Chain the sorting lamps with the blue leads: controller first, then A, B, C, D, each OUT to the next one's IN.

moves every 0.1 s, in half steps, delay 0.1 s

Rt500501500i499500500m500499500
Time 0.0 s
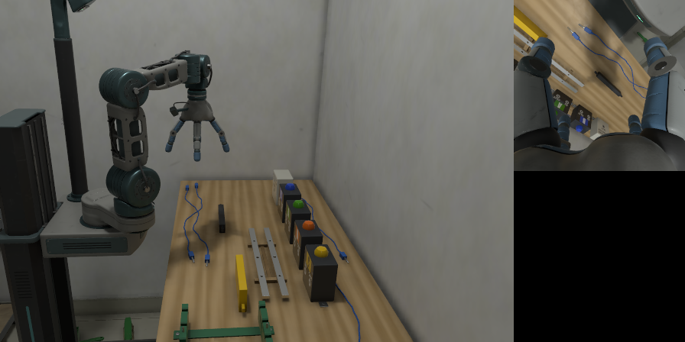C520 R453602585500600500489500599160t500407658i593500658m500593658r407500658e414545527

Rt500514501i496500500m500496500
Rt500535506i474500507m500474507
Rt500549504i473500507m500473507
Rt500547498i473500505m500473505
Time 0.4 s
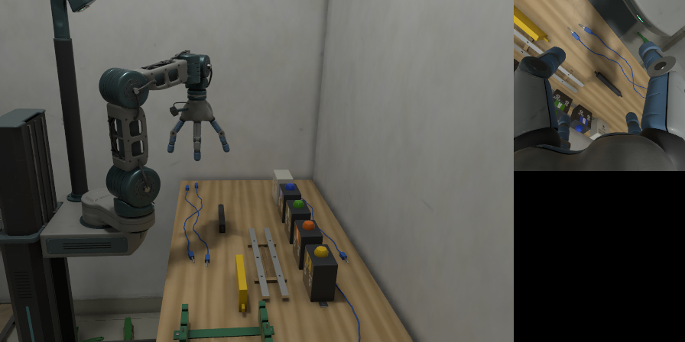C520 R453602585500600500490500599116t500440663i575500663m500575663r407500658e414545527

Rt500536495i472500502m500472502
Rt500519495i472500500m500472500
Ri473500498m500473498
Ri473500495m500480496
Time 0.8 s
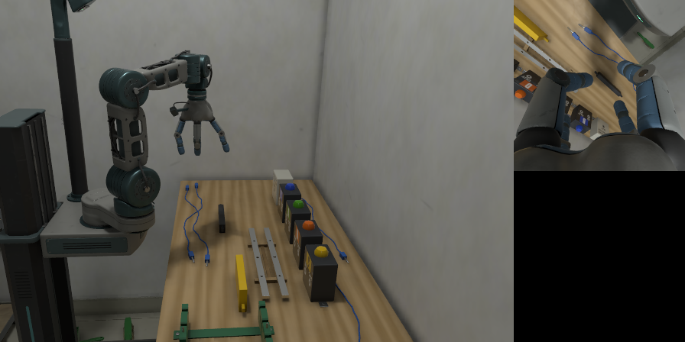C520 R453601585500600500490500599049t500475658i543500664m500543664r407500658e414545527

Rt500501500i474500493m500486496
Ri475500491m500490496
Ri476500489m500492496
Ri477500487
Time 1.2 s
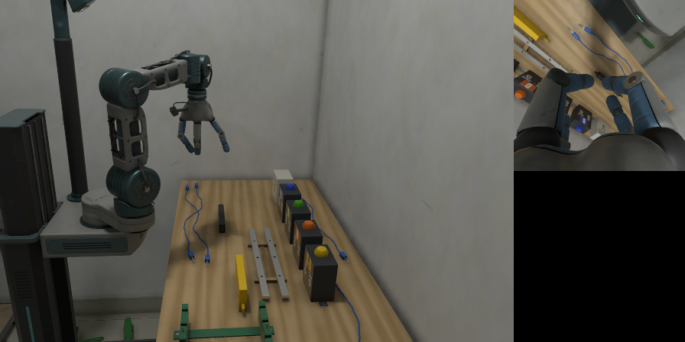C520 R453602585500600500490500599033t500476658i512500655m500527660r407500658e414545527

Ri478500486r501500500
Ri480500484r504500500
Ri481500483r526500507
Ri486500484r527500507
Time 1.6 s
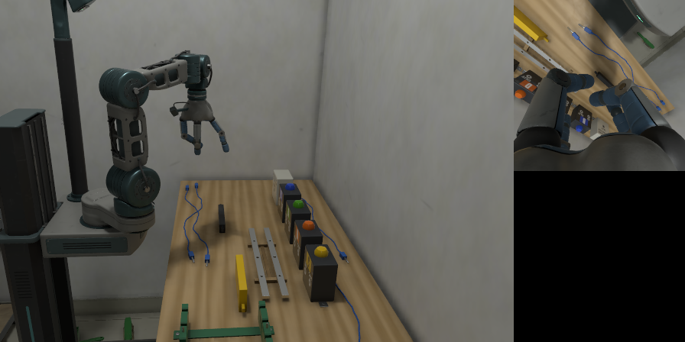C520 R453602585500600500490500599030t500476658i487500637m500525658r414500659e414545527

Ri491500487r527500505
Ri495500489r528500502
Ri497500491r528500500
Ri498500491r527500498
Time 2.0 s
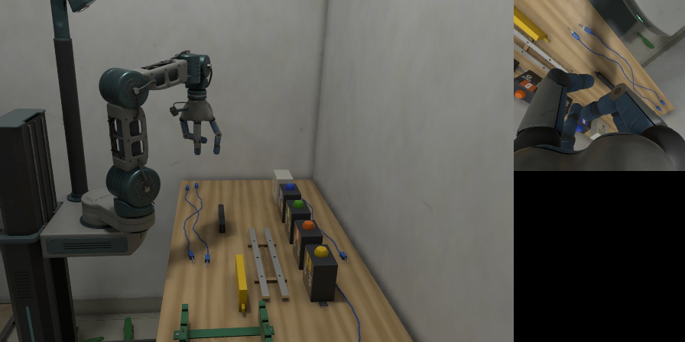C520 R453602585500600500490500599030t500476658i477500623m500525658r449500665e414545527

Ri498500491r527500495
Ri499500491r526500493
Ri499500491r525500491
Ri500500491r524500489
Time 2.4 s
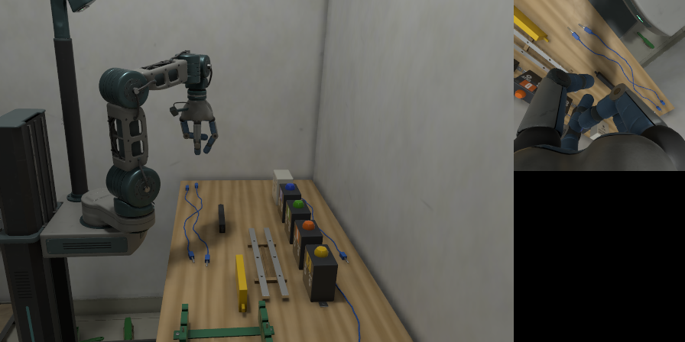C520 R453602585500600500490500599030t500476658i476500612m500525658r481500658e414545527

Ri500500491r523500487
Ri501500491r522500486
Ri501500493r517500487
Rr511500490
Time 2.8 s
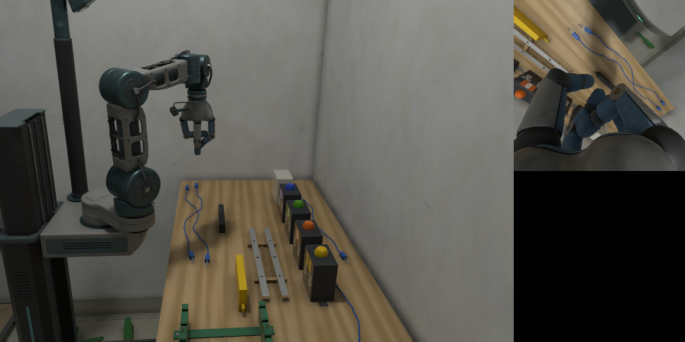C520 R453602585500600500490500599030t500476658i476500600m500525658r505500644e414545527

Ri500500498r506500493e507500508
hold
R502502498500508500500e512500513
R502506498500522502500e521500525
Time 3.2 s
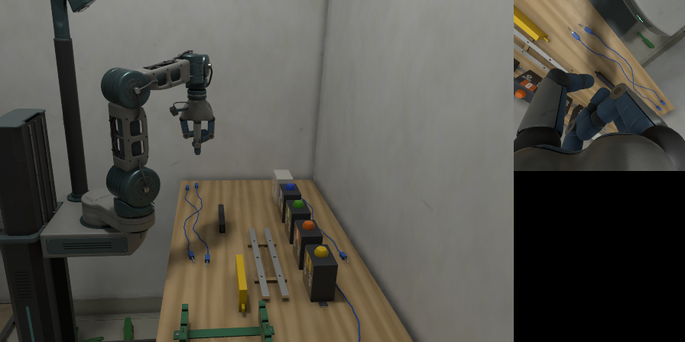C520 R453601585500600500492500600030t500476658i477500599m500525658r510500638e415545529

R505508497499532504500e530500533
R506512493501548506500e525498528
R505514487502570509500e510500512
R505516487502582511500e491500496
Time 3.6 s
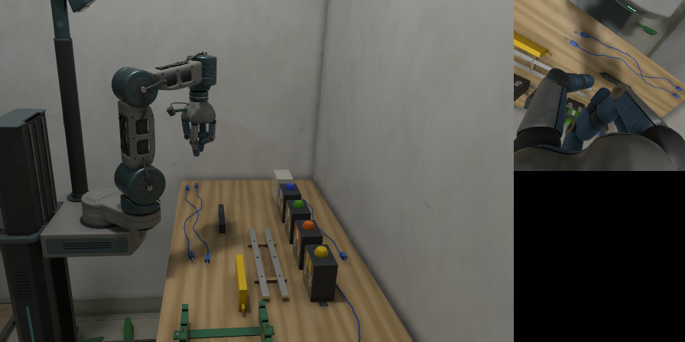C520 R454604583496600502536499593030t500476658i477500599m500525658r510500638e419545534

R507516487504584509500e479500485
R507514487505584507500e470502479
R505512485507584506500
R505510485507584504500
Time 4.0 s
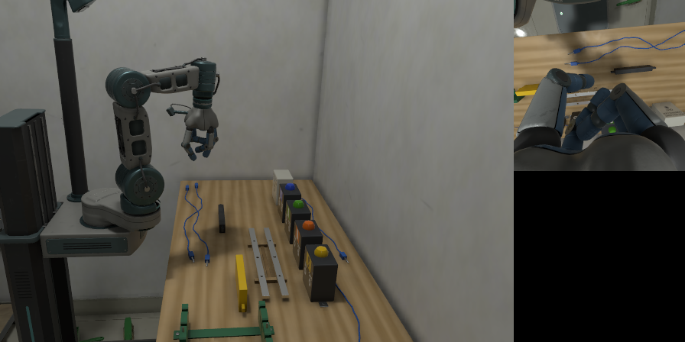C520 R455606581493599509580500560030t500476658i477500599m500525658r510500638e413546530

R505508485507584504500
R505506487510582502500
R505504487510582500500
R503502486509584498500
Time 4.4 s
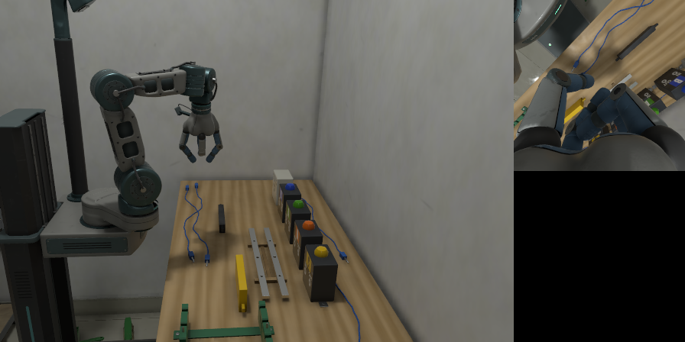C520 R457608578500598518600500501030t500476658i477500599m500525658r510500638e403547524

R503502488509584498500
R506500491509582496500
R508500490507582495500
R510500492505568495500
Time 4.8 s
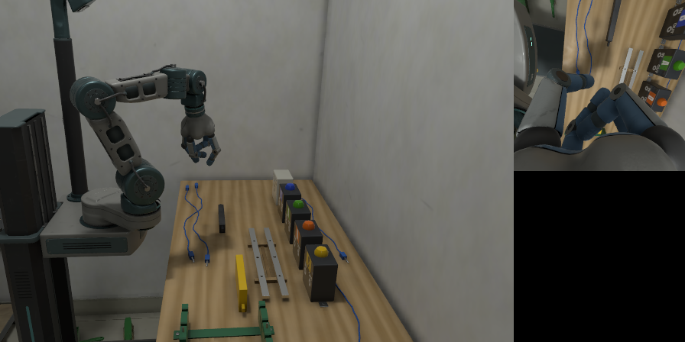C520 R459608576516597519577500436030t500476658i477500599m500525658r510500638e394553518

R509498496503550497500
R511498496501542496500
R511500498501540496500
R510502500501540496500e450548598
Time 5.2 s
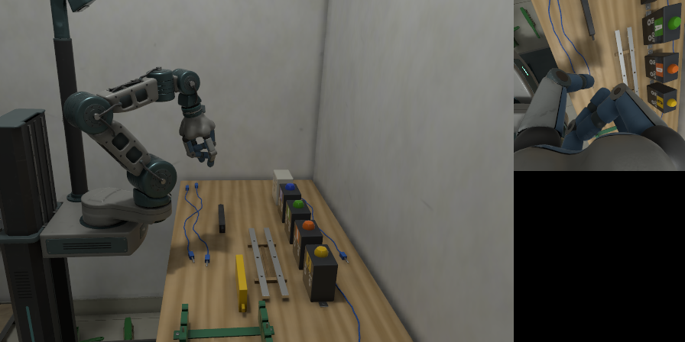C520 R461608575523596516555501417030t500476658i477500599m500525658r510500638e391563521

R513504499501544496500e438530624
R513504499499546494500e439516636
R515508499499550494500e450504634
R515522499499558494500
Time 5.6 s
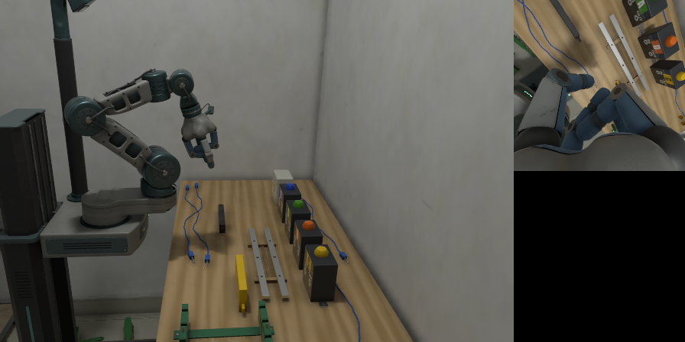C520 R464610575531595506518501402030t500476658i477500599m500525658r510500638e380567546

R513538495499568494500
R510554494498572491500
R506560493496566491500e490478557
R503542495495542495500e483476586
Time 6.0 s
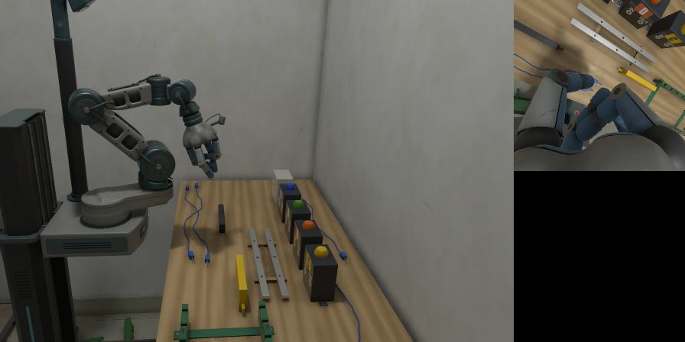C520 R466620573535593490473500404030t500476658i477500599m500525658r510500638e375564563

R502522498497520497500e477474624
R498516500500510498500e486478630
R498514498502510498500e494480591
R499514496500510498500e501484551
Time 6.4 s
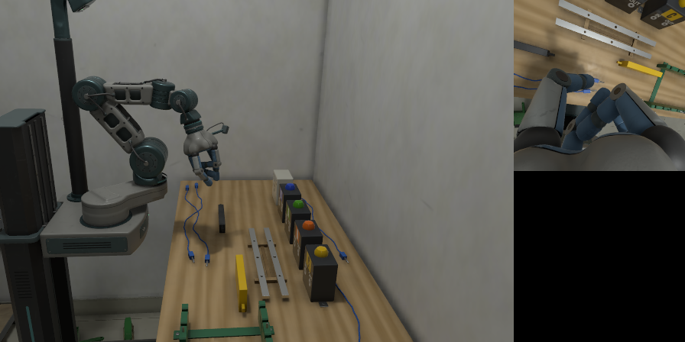C520 R466624573535593485462500408030t500476658i477500599m500525658r510500638e372559587

R501514496500510498500e503486531
R500514498500510498500e505486522
R500514498500510500500e507484516
R498514498500510500500e507486514
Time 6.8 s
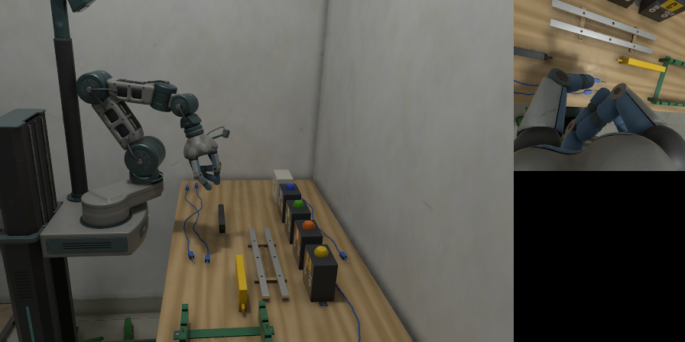C520 R466628572534592482454500411030t500476658i477500599m500525658r510500638e373555592

R498514498498510498500e506488511
R498514498498510498500e507488508
R498516498500512498500e511488506
R498542498498526498500e528470510
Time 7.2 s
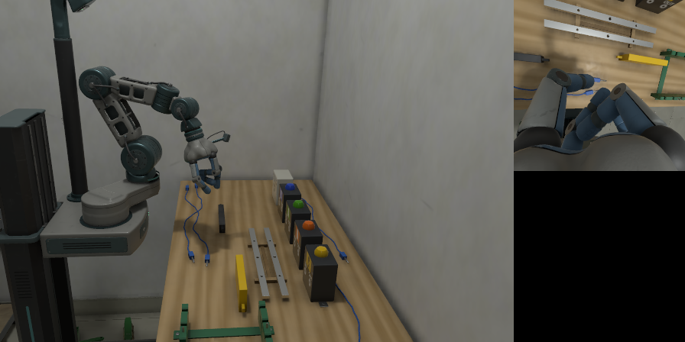C520 R466631572534592480448500415030t500476658i477500599m500525658r510500638e375552594

R497572495497542497500e557458510
R495586495495552497500e580464507
R496586491495554495500e596480511
R496586491495554495500e605498517
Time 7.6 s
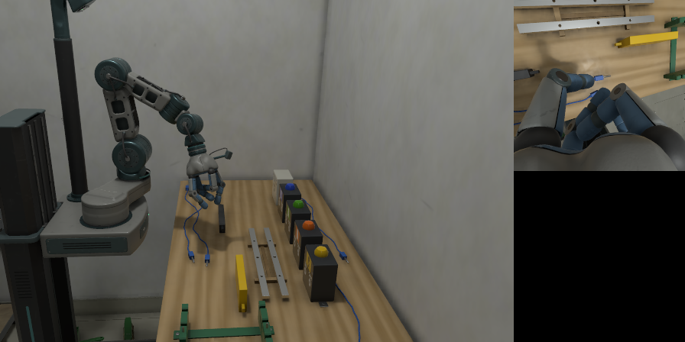C520 R465650569524590465418500442030t500476658i477500599m500525658r510500638e392545597

R495588493495554497500e608516522
R497590493495554497500e605538523
R497588493493552496500e604548523
R497580493495548497500e590552518
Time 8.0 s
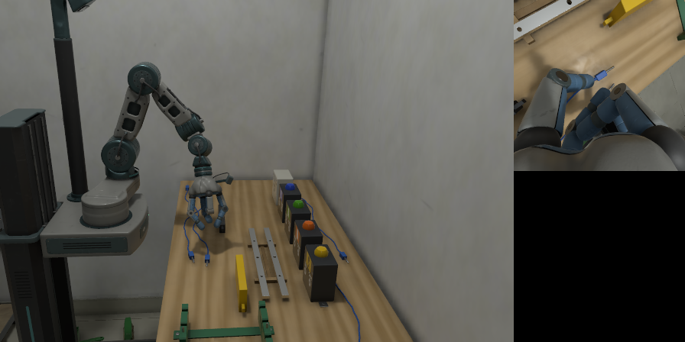C520 R463667568512589455403500474030t500476658i477500599m500525658r510500638e415552601

R499566494496540499500e575548512
R497540495496524499500e547526508
R500514498498508500500e516508503
hold
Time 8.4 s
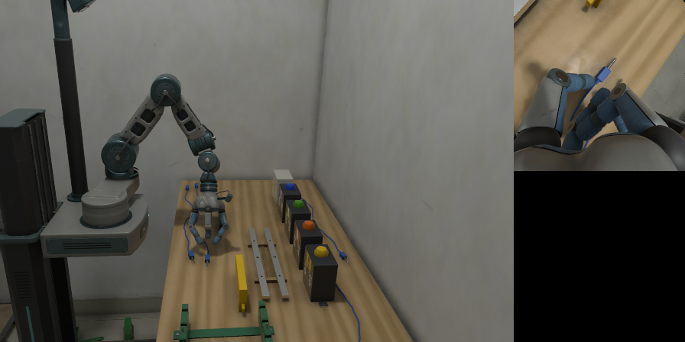C520 R463676567503587451400500494030t500476658i477500599m500525658r510500638e426559603

hold
R500516484
R501530467
R501536467
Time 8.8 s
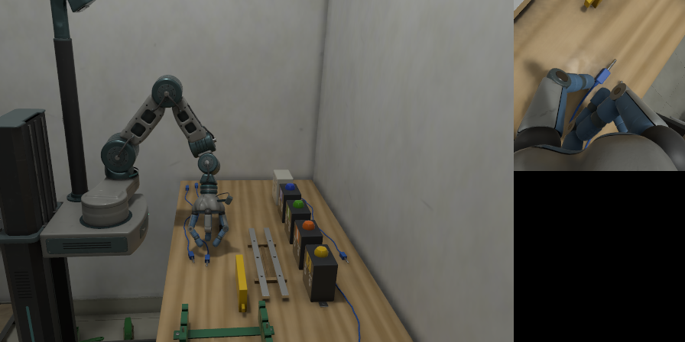C520 R463679563503587451400500494030t500476658i477500599m500525658r510500638e429561602

R500536480
R501532488
R502526492
R501516496
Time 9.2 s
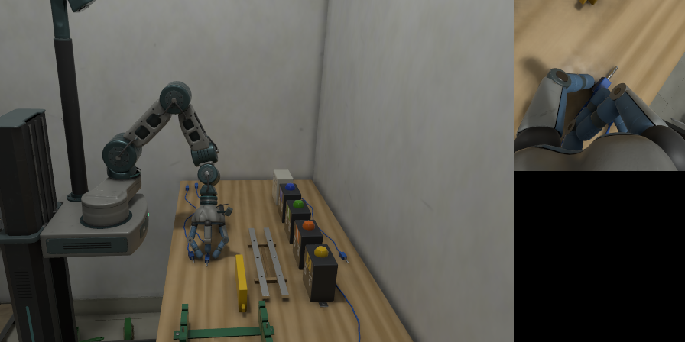C520 R463686560503587451400500494029t500476657i477500599m500524657r510500638e435565600

hold
Rt500499500
hold
Rt500498501
R500502500
R500498500t500498502m500501501
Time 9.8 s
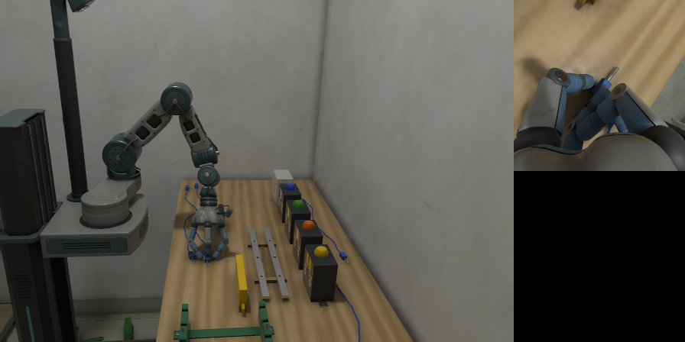C520 R463686560503587451400500494029t500476657i477500599m500524657r510500638e435565600

R500496500
R500498500t500501500
Rm500499500
Rt500501499
Rt500509499m500489499
